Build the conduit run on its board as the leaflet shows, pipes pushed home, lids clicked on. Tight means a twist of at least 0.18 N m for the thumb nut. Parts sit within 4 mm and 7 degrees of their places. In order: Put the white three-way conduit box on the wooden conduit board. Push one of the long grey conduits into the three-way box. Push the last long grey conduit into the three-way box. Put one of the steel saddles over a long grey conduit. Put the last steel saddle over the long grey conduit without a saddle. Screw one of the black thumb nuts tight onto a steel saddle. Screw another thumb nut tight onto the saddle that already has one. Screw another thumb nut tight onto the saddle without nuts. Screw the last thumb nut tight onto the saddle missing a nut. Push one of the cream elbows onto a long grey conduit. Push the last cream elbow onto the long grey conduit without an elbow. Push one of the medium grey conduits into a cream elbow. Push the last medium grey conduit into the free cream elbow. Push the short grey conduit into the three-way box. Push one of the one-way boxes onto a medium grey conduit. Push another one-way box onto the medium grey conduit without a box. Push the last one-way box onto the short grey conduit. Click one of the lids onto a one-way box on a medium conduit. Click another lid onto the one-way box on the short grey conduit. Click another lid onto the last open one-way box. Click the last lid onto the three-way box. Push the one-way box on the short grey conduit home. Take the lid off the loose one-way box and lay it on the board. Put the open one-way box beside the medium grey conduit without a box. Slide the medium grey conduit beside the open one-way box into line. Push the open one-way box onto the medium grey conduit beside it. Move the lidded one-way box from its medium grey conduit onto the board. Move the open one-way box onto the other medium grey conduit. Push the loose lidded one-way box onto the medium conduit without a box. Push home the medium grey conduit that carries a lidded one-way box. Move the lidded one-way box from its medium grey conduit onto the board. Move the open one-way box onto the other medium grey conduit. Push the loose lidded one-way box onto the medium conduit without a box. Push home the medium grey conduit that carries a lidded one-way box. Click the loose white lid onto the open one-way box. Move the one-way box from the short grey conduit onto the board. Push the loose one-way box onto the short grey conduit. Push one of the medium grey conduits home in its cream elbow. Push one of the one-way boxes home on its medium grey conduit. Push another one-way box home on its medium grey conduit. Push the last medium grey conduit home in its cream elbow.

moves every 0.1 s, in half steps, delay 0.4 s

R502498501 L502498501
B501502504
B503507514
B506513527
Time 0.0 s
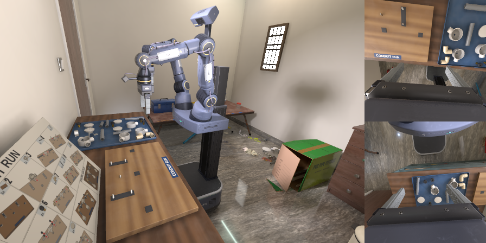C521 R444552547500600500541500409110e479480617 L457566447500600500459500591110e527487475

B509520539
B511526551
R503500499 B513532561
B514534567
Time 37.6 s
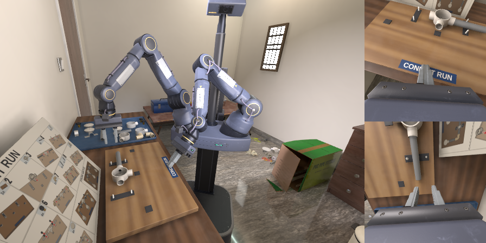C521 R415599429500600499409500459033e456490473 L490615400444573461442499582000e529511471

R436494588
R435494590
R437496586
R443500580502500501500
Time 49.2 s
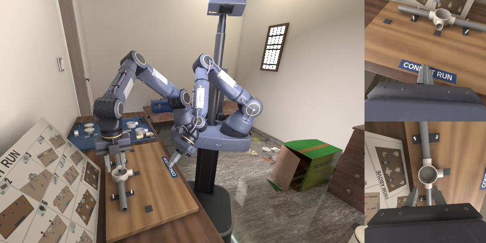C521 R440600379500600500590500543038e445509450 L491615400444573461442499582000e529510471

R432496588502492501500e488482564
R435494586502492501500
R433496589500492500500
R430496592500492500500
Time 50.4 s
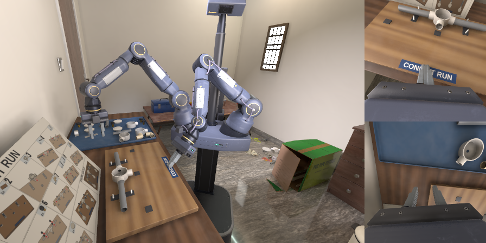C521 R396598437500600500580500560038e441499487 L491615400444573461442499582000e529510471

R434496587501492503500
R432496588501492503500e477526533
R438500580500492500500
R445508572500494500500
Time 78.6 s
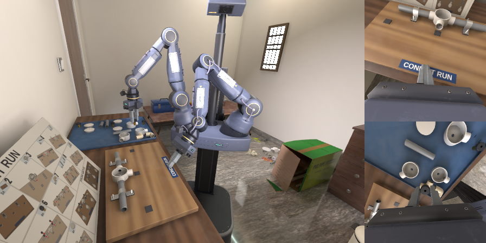C521 R434593471500600501538499593026e480479501 L491615400444573461442499582000e529510471

R514496412500464500500
R513498414497464501500
R514498412497462501500
R512496411500462500500e449524461
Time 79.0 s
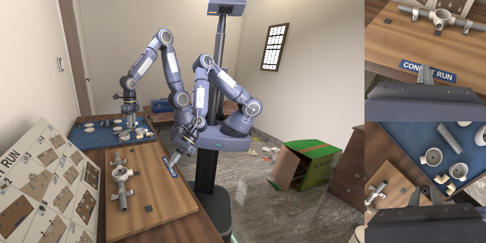C521 R435593454500600500514499599026e470481497 L491615400444573461442499582000e529510471

R512496411500464500500
R512498415498466499500
R515498413498464499500
R512504423499468502500
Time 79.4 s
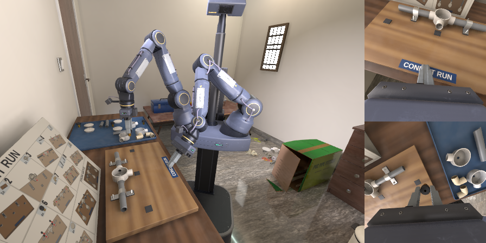C521 R438593432500600501482499598026e460485489 L491615400444573461442499582000e529510471

R510512435499472502500
R507534458500482500500
R503552481500492500500
R503546495
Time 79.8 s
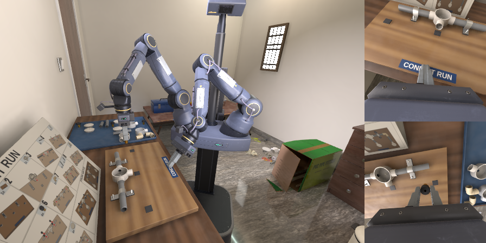C521 R439593416501600500460500592026e451492478 L491615400444573461442499582000e529510471

R503526499
R502514501
R501506503
hold
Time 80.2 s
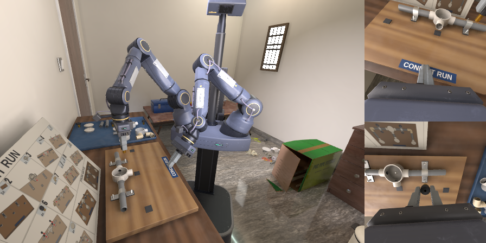C521 R440601408500600501450500587026e446497470 L491615400444573461442499582000e529510471

R502500501
hold
hold
hold
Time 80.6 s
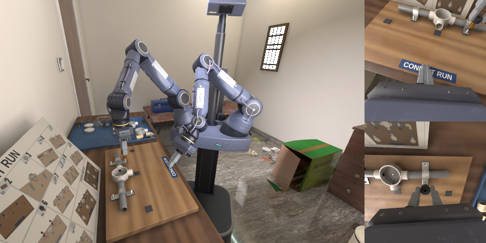C521 R440604408500600500450500587026e446498469 L491615400444573461442499582000e529510471

R504508502
R504516500
R504518500
R502514501
R502510501
R502504501
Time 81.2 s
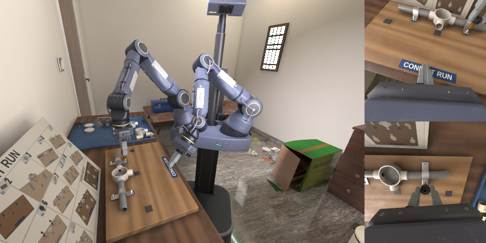C521 R440606408500600500450500587026e445499469 L491615400444573461442499582000e529510471

hold
hold
R502500501497544501500
R502500501497590501500
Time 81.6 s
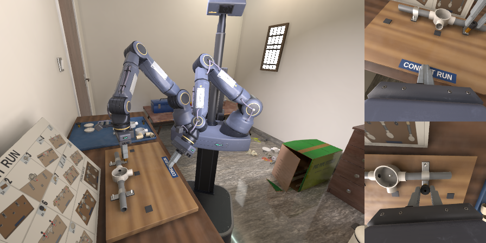C521 R440609408500600500450500587026e444500468 L491615400444573461442499582000e529510471

R502500501500608500500
R503500499500610500500
R503500499498610499500
R502500501498610499500
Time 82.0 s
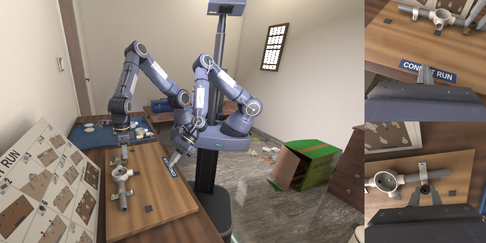C521 R440609408500600500490500600026e446499467 L491615400444573461442499582000e529510471

R502500501500610500500
R502500501500610500500
R502500501500612500500
R502500501500610500500
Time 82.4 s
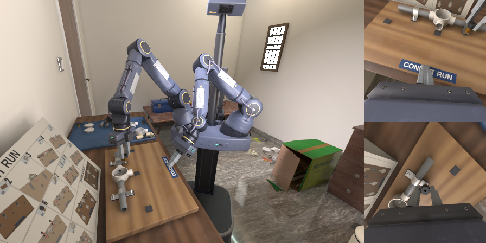C521 R440609408500600500558500581026e450496464 L491615400444573461442499582000e529510471

R502500501500610500500
R502500501500610500500
R502500501500608500500
R502500501500610500500
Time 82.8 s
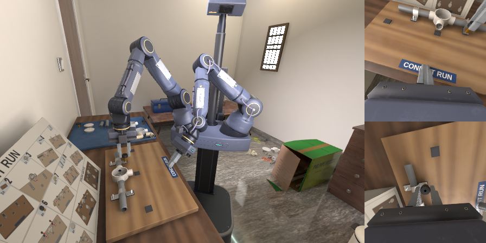C521 R440609408500600500600500501026e455494461 L491615400444573461442499582000e529510471

R502500501500610500500
R502500501500610500500
R502500501500610500500
R502500501500610500500
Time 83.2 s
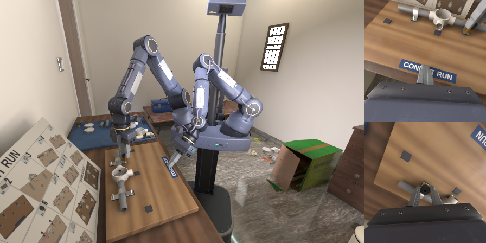C521 R440609408500600500569500428026e460493458 L491615400444573461442499582000e529510471

R502500501498612499500
R502500501498610499500e519500485
R502500501500608500500
R502500501500610500500
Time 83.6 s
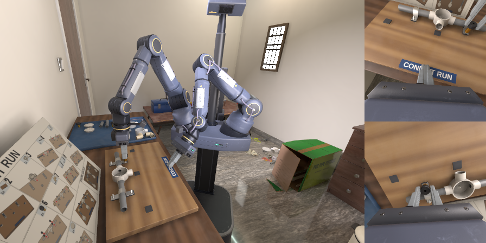C521 R440609408500600500505500400026e465492454 L491615400444573461442499582000e529510471

R502500501500610500500
R502500501500608500500
R502500501500608500500
R502500501500604500510
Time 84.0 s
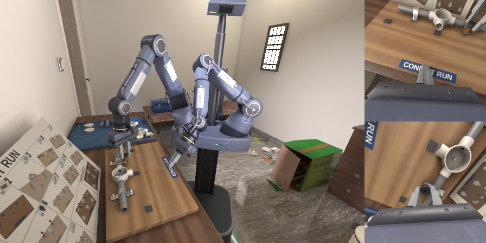C521 R440609408500600500429500429026e471492450 L491615400444573461442499582000e529510471

R502500501500574500508
R502500501500540500500
R502500501500518500500
hold
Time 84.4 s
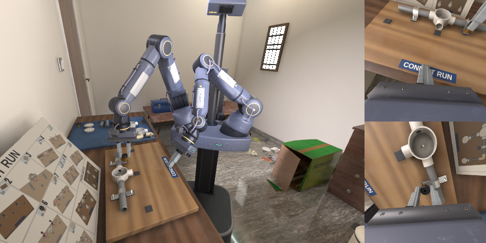C521 R440609408500600500400500502026e478492445 L491615400444573461442499582000e529510471

hold
hold
hold
hold
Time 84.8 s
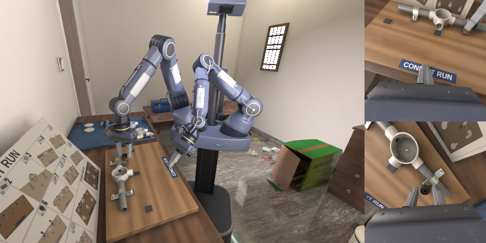C521 R440609408500600500402500522034e480493444 L491615400444573461442499582000e529510471

R502500501500454500500
R502500501500410500500
R503498499500394500500
R503498499500390500500
R502498501500394500500
R502498501500394500500
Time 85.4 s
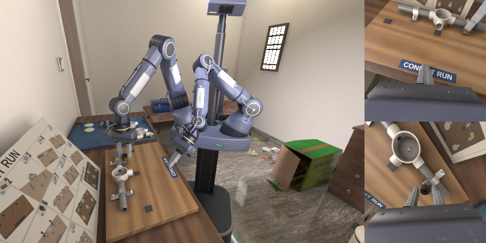C521 R440609408500600500400500499034e477492446 L491615400444573461442499582000e529510471

R502498501500392500500
R502498501500392500500
R502498501500392500500
R504498502500392500500
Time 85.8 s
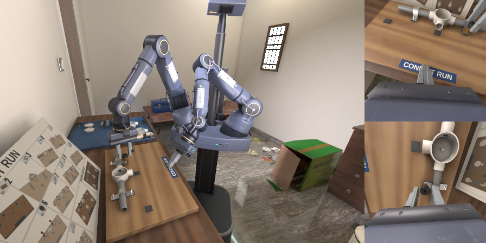C521 R440609408500600500440500420034e470492450 L491615400444573461442499582000e529510471

R504498502500394500500
R502500501500392500500
R502500501500394500500
R502498501500394500500
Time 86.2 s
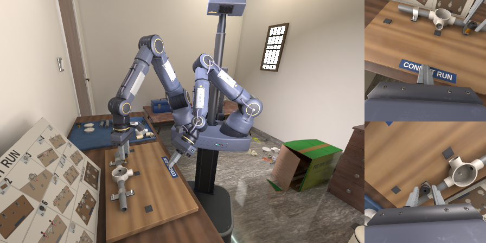C521 R440609408500600500516500401034e464492455 L491615400444573461442499582000e529510471

R502498501500392500500
R502498501500392500500e472510519
R502498501500392500500
R502500501500392500500
